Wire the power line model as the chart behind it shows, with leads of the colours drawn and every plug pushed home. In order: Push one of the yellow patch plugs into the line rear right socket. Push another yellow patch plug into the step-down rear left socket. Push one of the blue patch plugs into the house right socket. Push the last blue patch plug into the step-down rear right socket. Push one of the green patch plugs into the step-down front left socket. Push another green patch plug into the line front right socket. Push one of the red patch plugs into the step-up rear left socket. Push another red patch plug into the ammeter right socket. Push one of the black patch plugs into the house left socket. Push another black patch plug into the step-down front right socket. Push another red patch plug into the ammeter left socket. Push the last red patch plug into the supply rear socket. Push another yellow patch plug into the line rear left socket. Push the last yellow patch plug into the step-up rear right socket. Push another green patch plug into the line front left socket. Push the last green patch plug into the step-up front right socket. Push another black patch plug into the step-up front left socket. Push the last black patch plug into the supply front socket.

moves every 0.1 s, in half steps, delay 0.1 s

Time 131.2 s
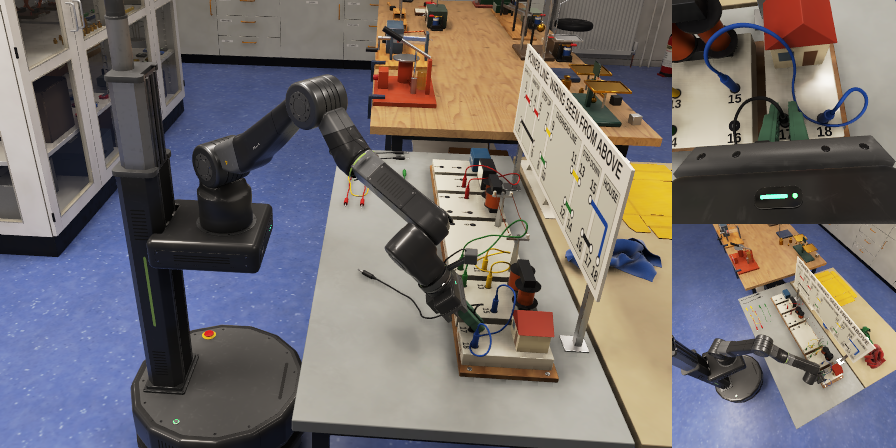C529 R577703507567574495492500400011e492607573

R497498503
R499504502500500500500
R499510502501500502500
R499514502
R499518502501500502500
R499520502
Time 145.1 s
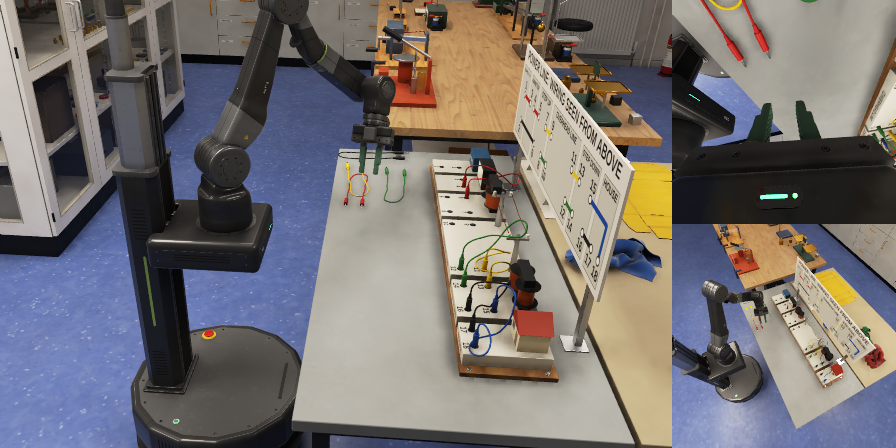C529 R526688658489587452595496471030e469572660

R489560541460474513500
R491548527467480509500
R494532516477486507500
R497516505488492503500
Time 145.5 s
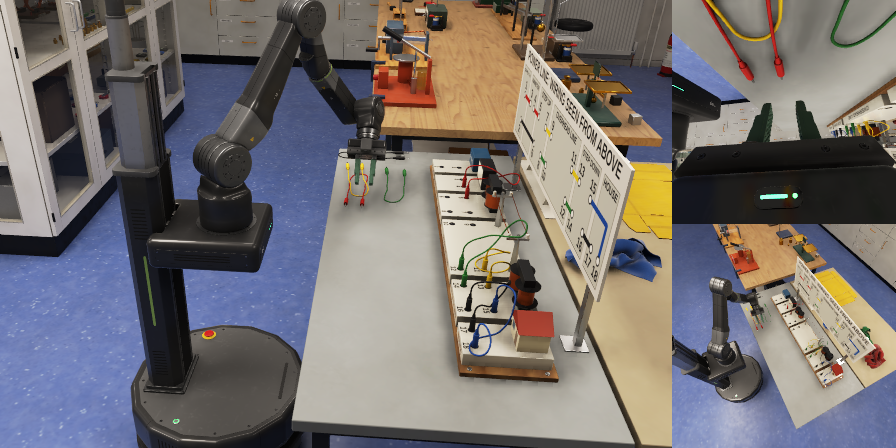C529 R524700666492569428599499488030e479585681

R498504501
hold
hold
hold
hold
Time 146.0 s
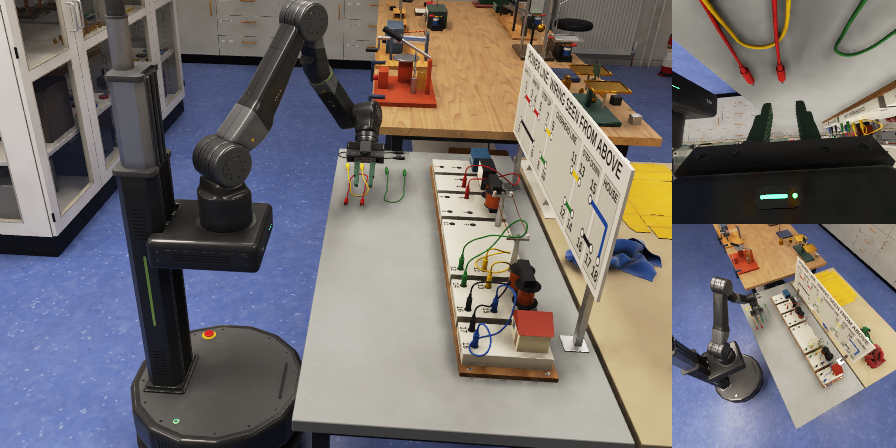C529 R524701667493567426600500491030e480588684

R498500494
hold
R499500496
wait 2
R498524499
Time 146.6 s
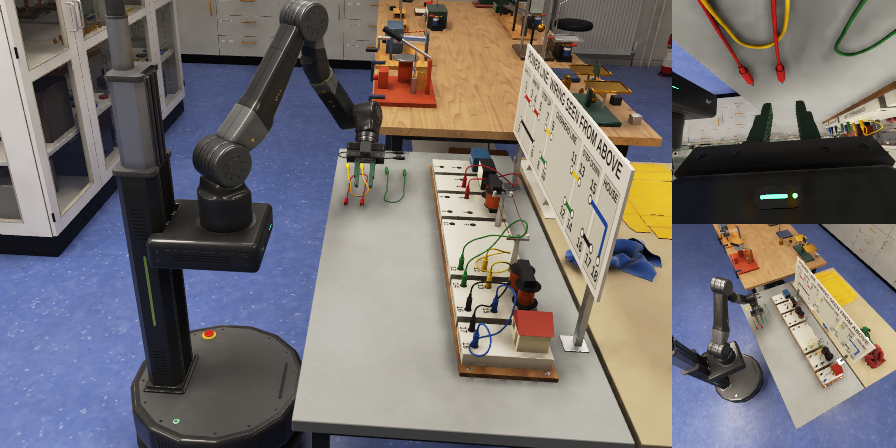C529 R524701666493567426600500491030e480588684

R498546499
R498552499
R498542499
R498530499
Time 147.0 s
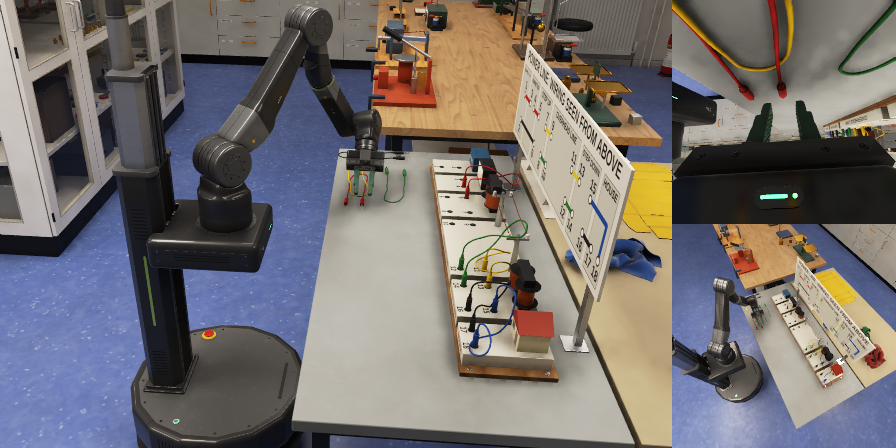C529 R524709666493567426600500491030e484593688

R498518499
R498510499
hold
R499500498502500499470
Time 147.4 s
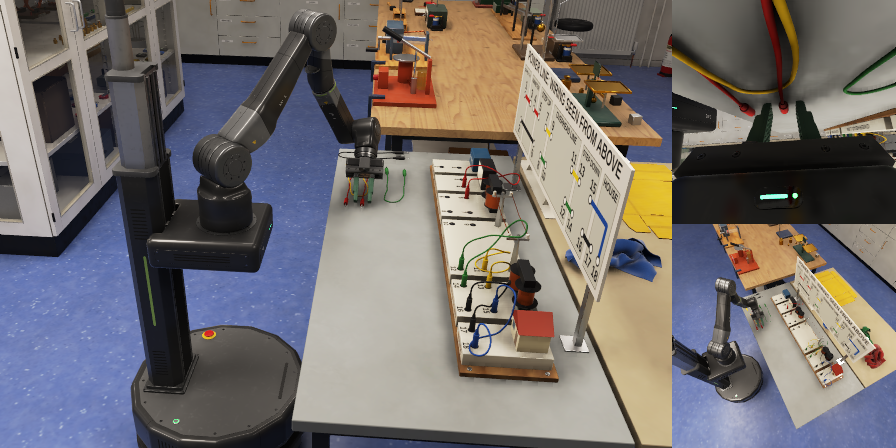C529 R524714666493567426600500491030e486596690

hold
hold
hold
hold
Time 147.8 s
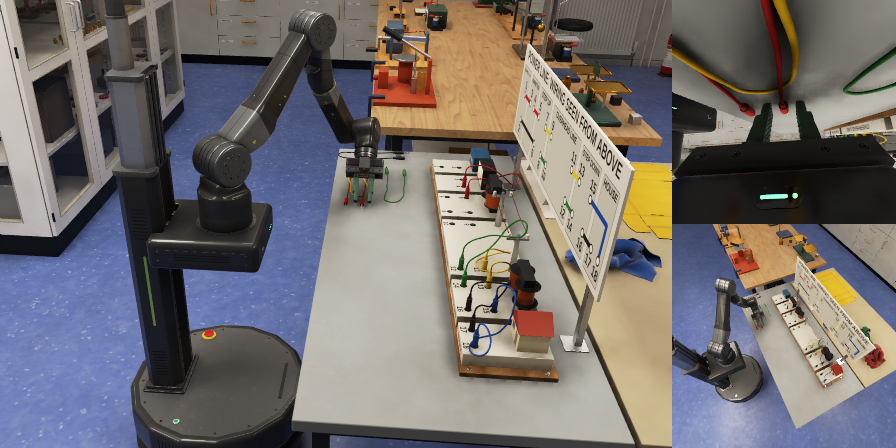C529 R524714666493567426600500491030e486596689

hold
hold
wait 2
R499478498
R498454501501500496500
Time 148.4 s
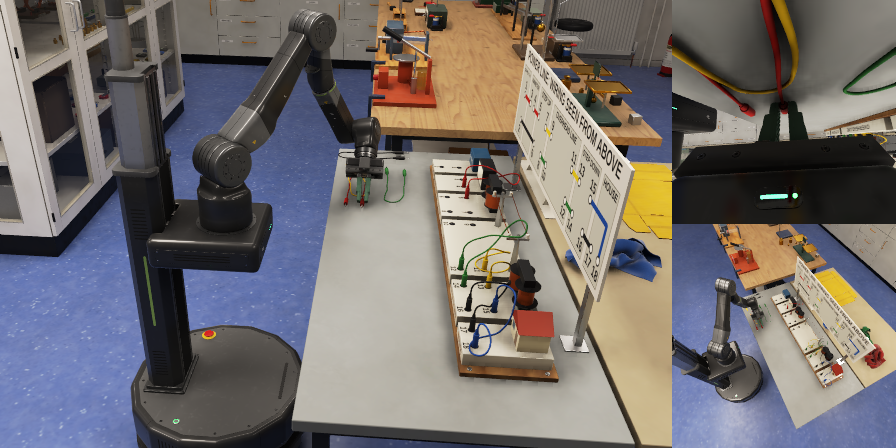C529 R524714666493567426600500490010e486595689

R497424511506504484500
R496404524510508470500
R495392541515512458500
R493390556517514451500
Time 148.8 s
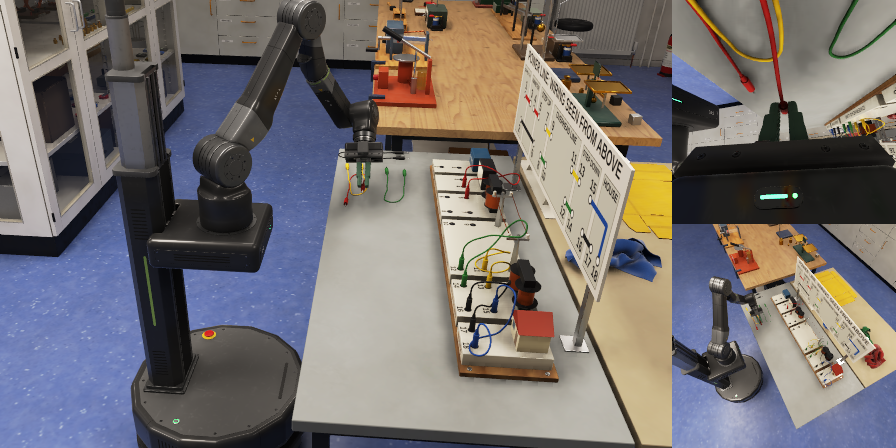C529 R524697670501572430598485486010e472581680

R493392562521516450500
R494396560525520449500
R496400553528524452500
R496402543531526454500
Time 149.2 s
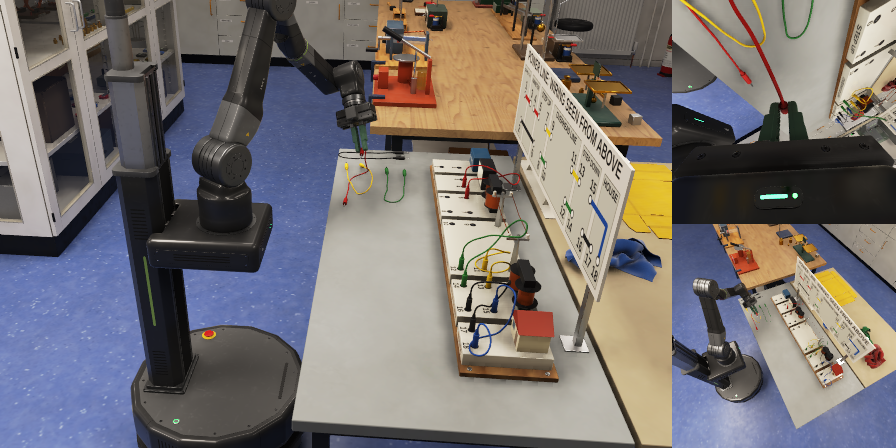C529 R523677682519577440586457472010e458572672

R496404530532528458500
R499404519532530460500
R502404506533532462500
R501406498533534463500
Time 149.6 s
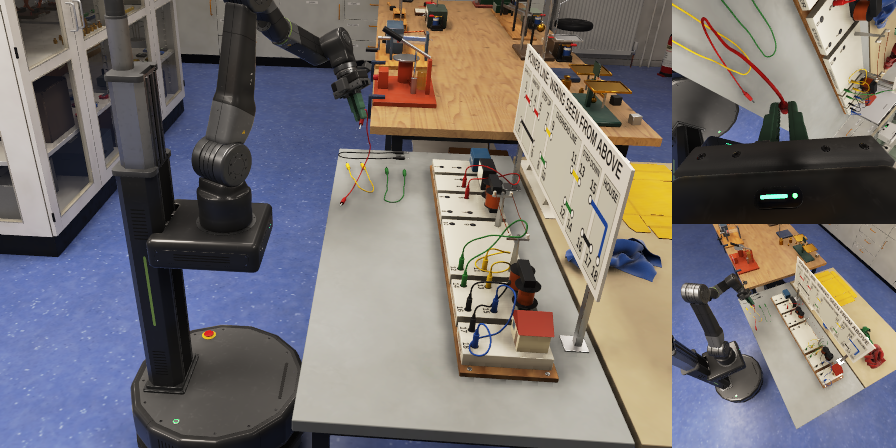C529 R522653689535582454557442441010e443564656

R501410487534534465500
R502412479534536467500
R502414470535538469500
R502416464535538469500
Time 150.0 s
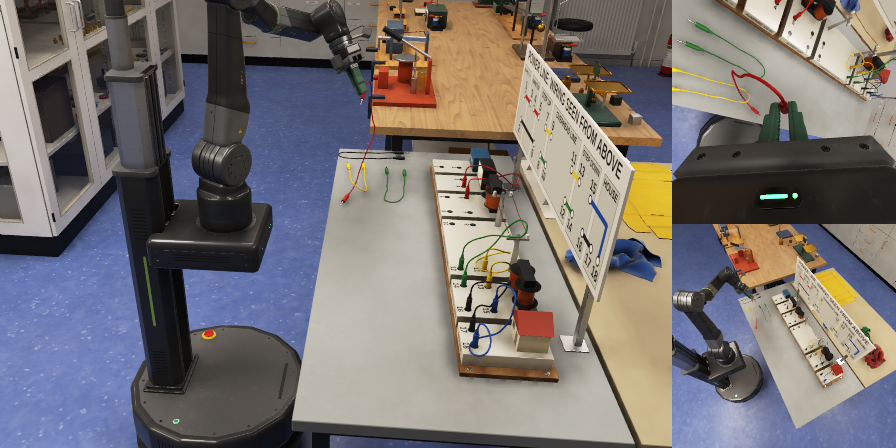C529 R522636687544582463528448419010e436562646

R503418460535538471500
R502420458535540471500
R500420456535540471500
R499420454535540471500
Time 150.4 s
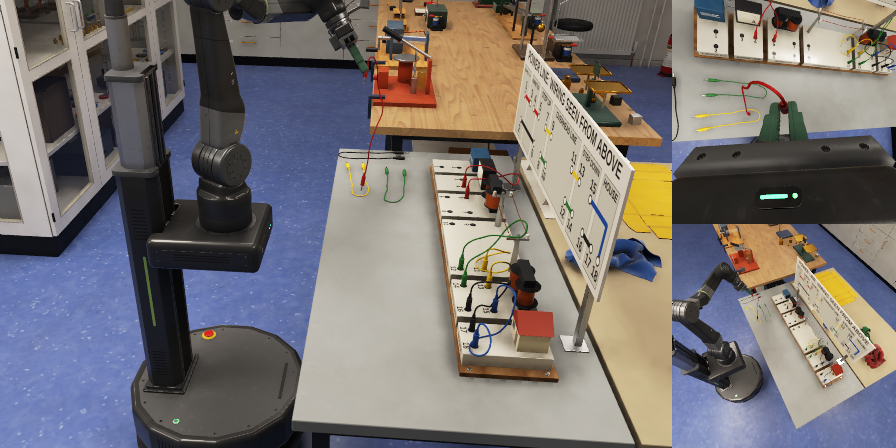C529 R523617678553580471489473404010e425561631

R501426446534540474500
R504438434531544477500
R509472421524548483500
R513508413515552487500
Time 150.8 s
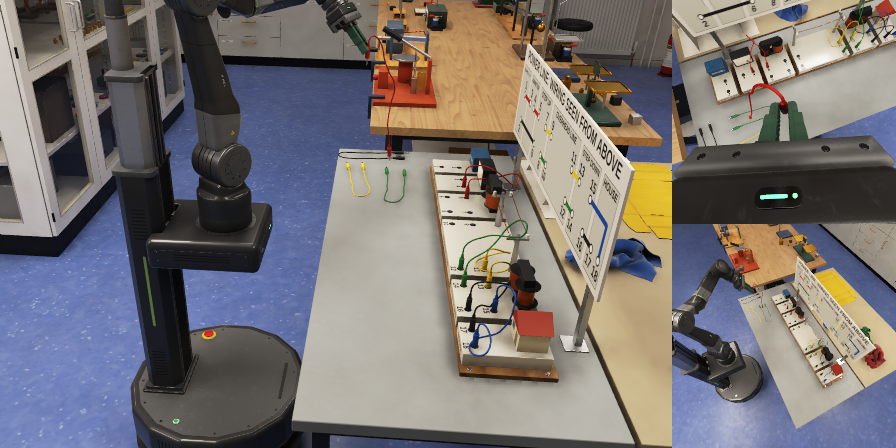C529 R523602666559576473456502410010e418562625

R514540419505550495500
R514560434499544502500
R518570453493534506500
R521570471490526509500
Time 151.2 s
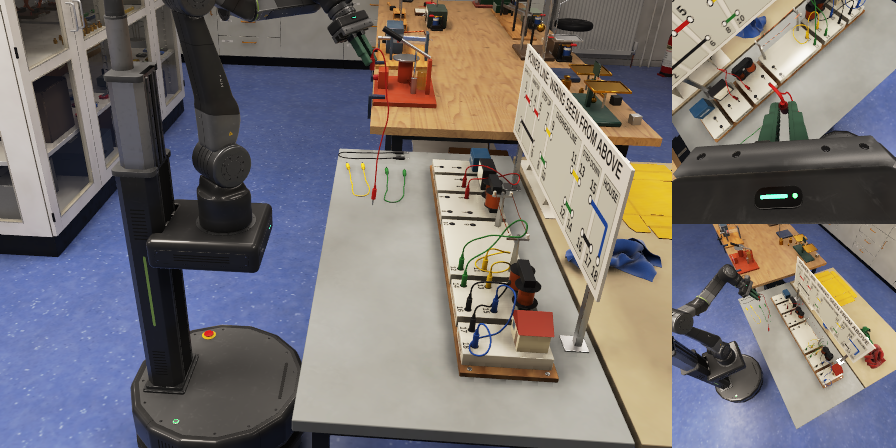C529 R526610651550576459431507428010e419562628

R524568489488514510500
R528570502487502512500
R535570515489494512500
R545570527491490511500
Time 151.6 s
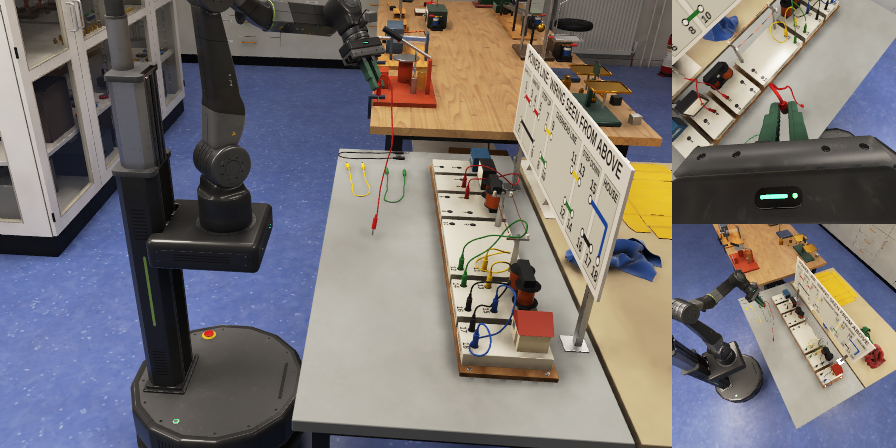C529 R531625648539575447423496436010e430561636

R563570540492486509500
R581572550495484505500
R595570556501480502500
R601566561504478499500
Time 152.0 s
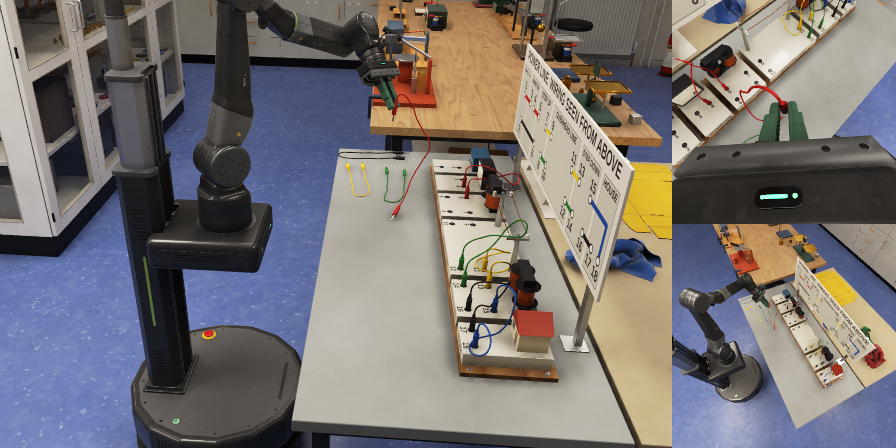C529 R544640656539575446429487430010e446563648

R601562563507476496500
R603562562509474493500
R603562562509474493500
R603562562510474491500
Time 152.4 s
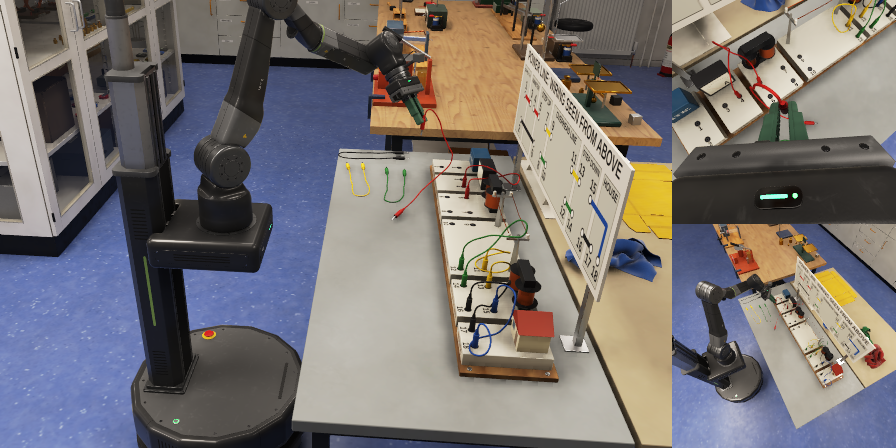C529 R566654669548576456442490419010e464570659

R603562562510472491500
R601562561510472491500
R591572555508474491500
R578582546507476494500
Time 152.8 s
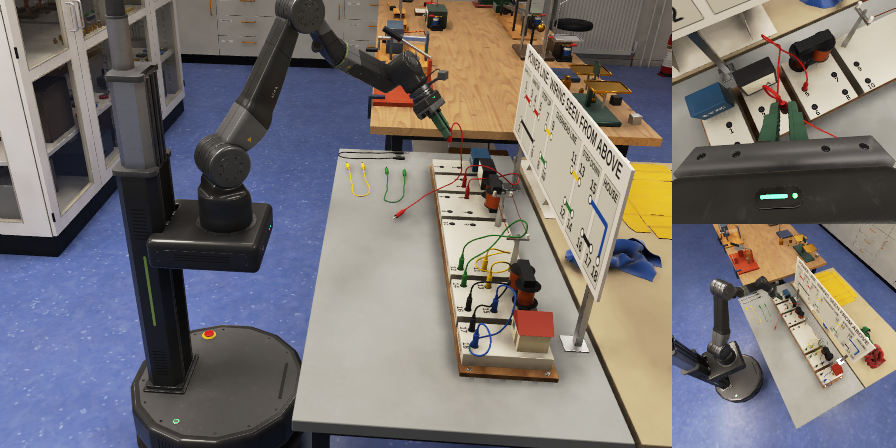C529 R588669682559575470457498410010e481580667

R552582531504480499500
R525576516501484502500
R508560506
R500546500
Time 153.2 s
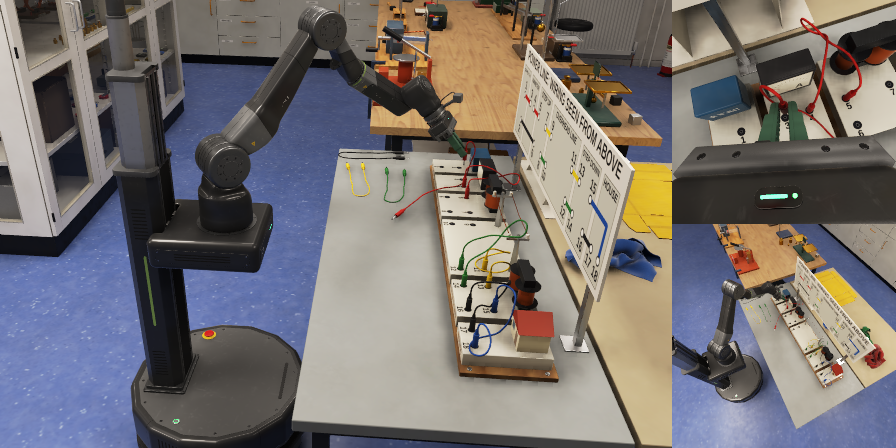C529 R600688689563575481471500404010e495593673

R498524499
hold
hold
hold
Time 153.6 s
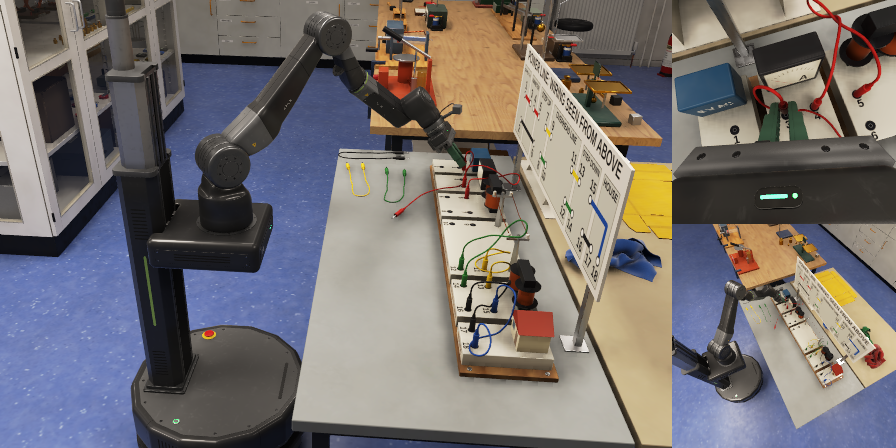C529 R600693690563575481472500404010e496594673

hold
hold
R499496498
hold
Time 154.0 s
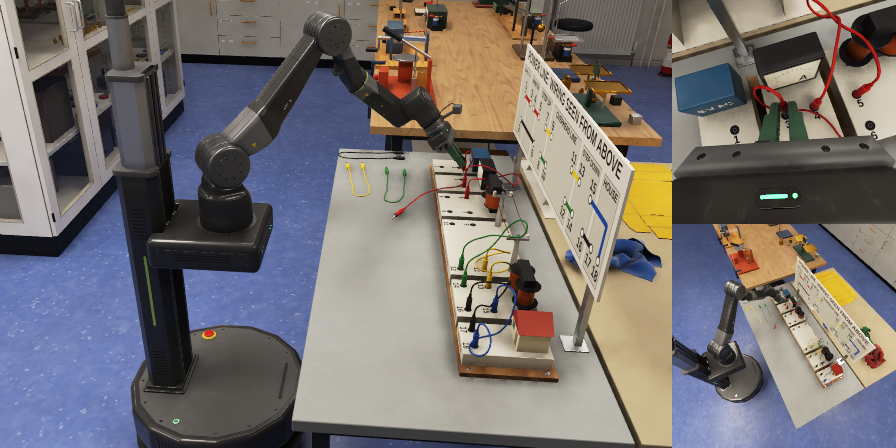C529 R601693690563575481472500404010e496594673

hold
hold
hold
R510502491
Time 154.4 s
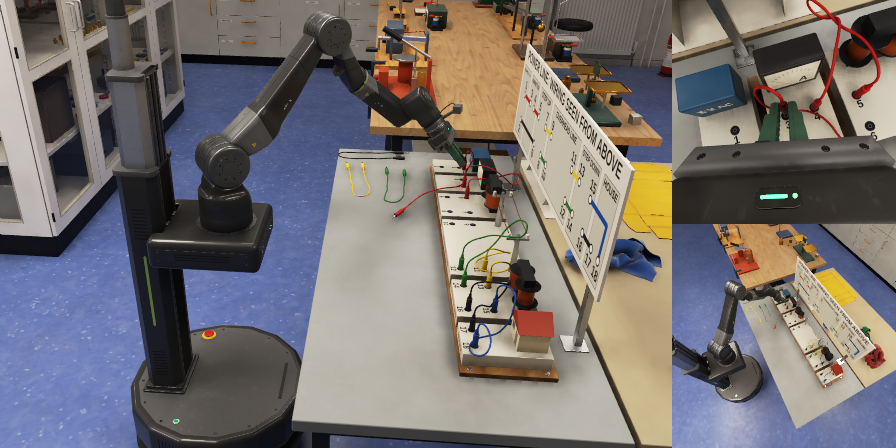C529 R601693689563575481472500404010e496594673

R518508489
R507514494
R485516504
R468508513
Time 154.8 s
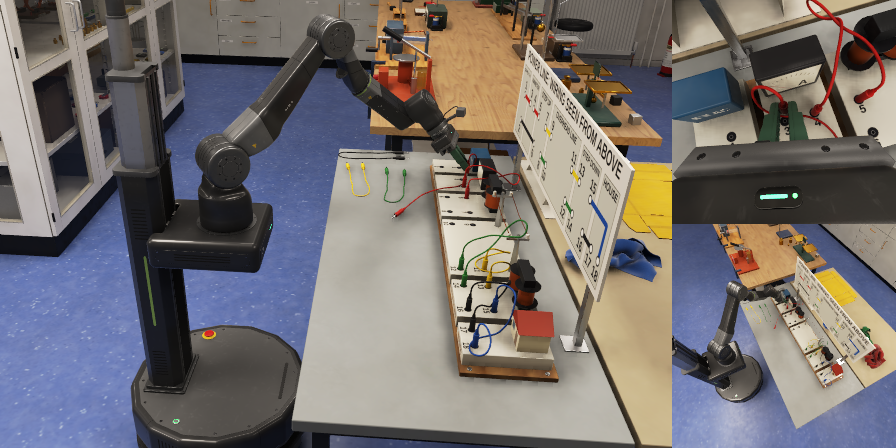C529 R602696689563575481472500404010e498596673

R461502517
R461500515
R468498511
R492494500
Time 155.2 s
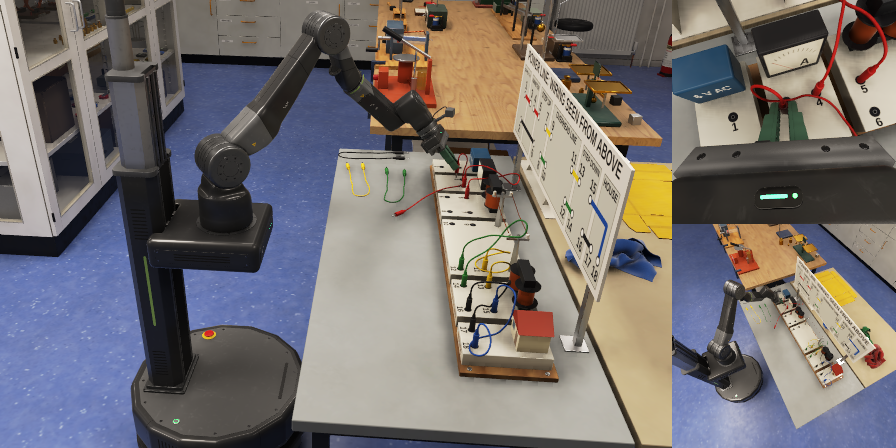C529 R595696692563575481472500404010e495594674

R516494489
R529490484
R527484486
R516488489
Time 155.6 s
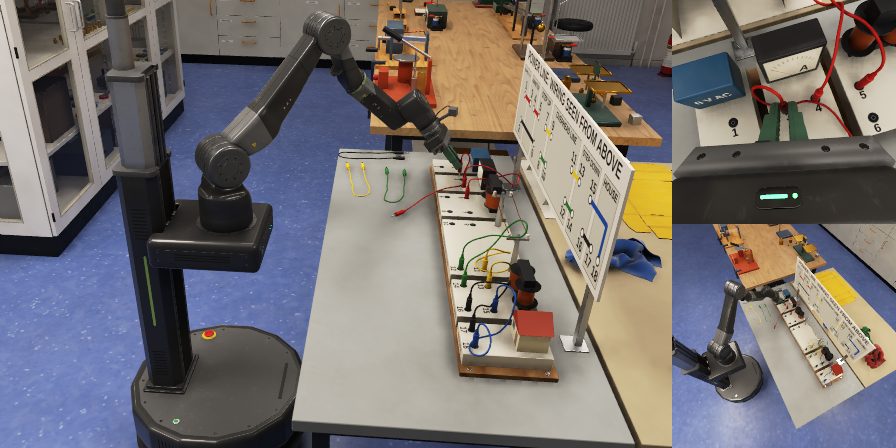C529 R599694690563576481472500404010e496594674

R505494495
hold
hold
R498502499
R499506498
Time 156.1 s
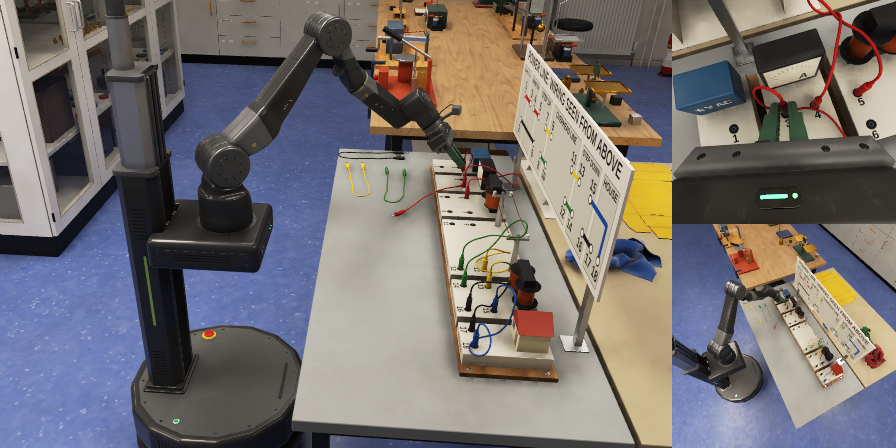C529 R600694690563575481472500404010e496594673

R499510498
R498510499
R498508499
R498508499
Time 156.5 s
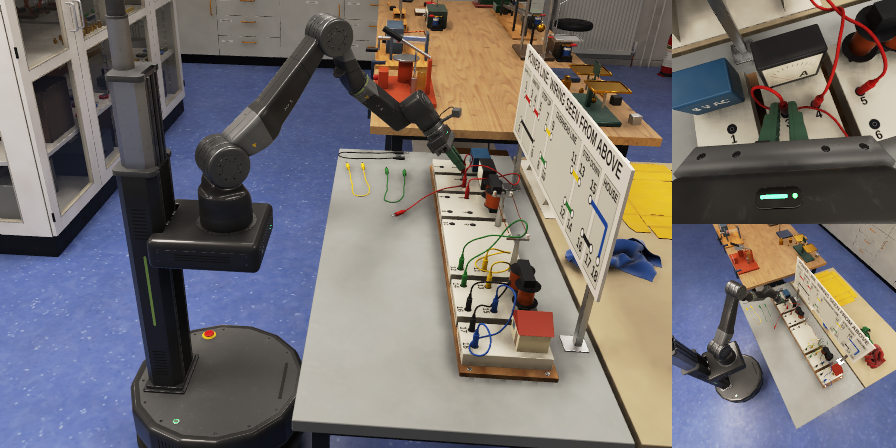C529 R600696690563575481472500404010e497595674

R499508498
R499508498
R498508499501500502500
R498514499
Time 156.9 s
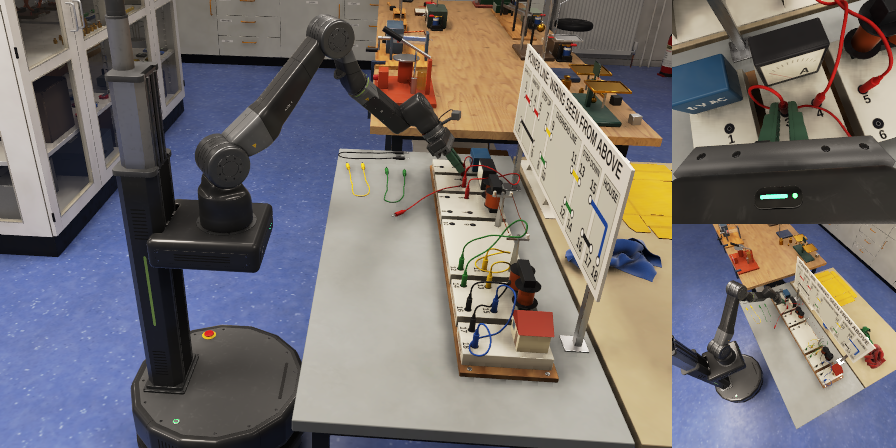C529 R600698690563575481472500404010e498596674

R499518498501500504500
R499520498
R498520499
R498526499
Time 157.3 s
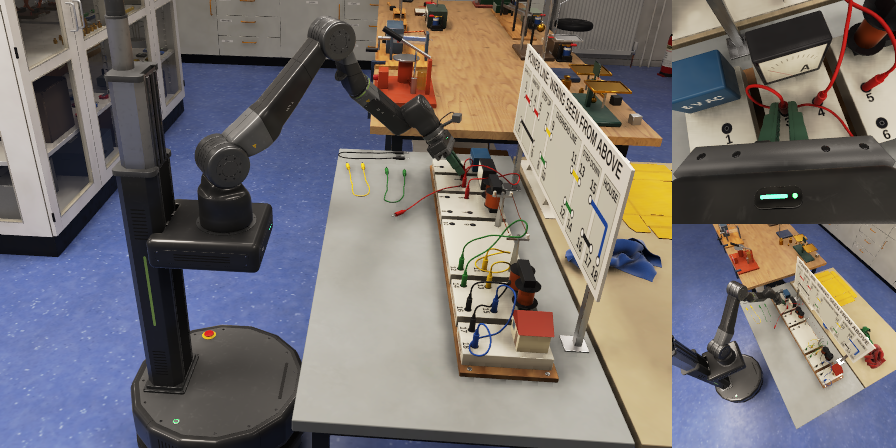C529 R600700690562576481471500404010e499598675

hold
R498522499
hold
hold
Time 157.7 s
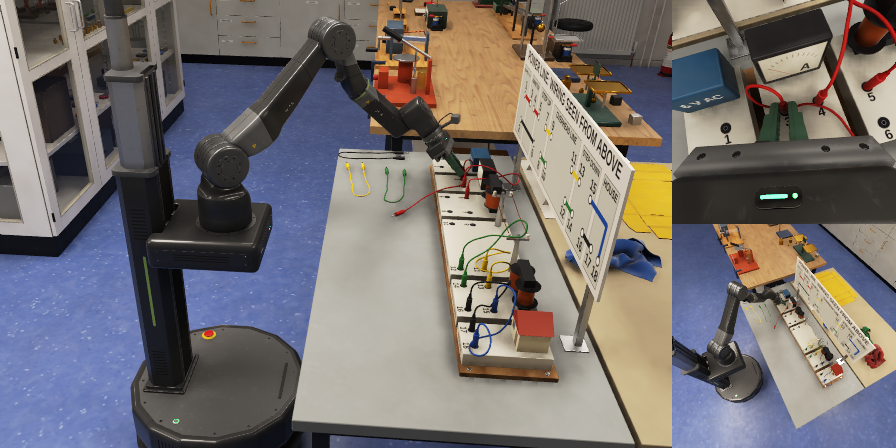C529 R600700690563575481471500404010e499598675

R499522498502500508500
R499522498505500509500
R499522498503498510500
R499522498503498510500
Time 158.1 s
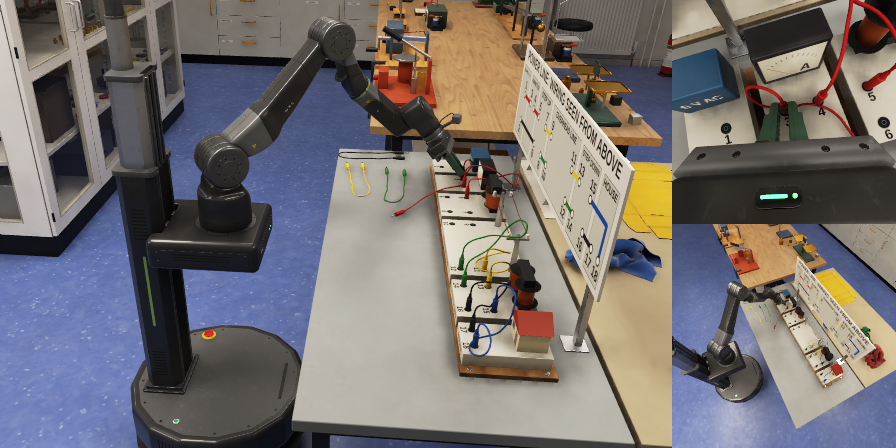C529 R600700690562577482472500404010e499598674

hold
hold
hold
R499522498499500498500
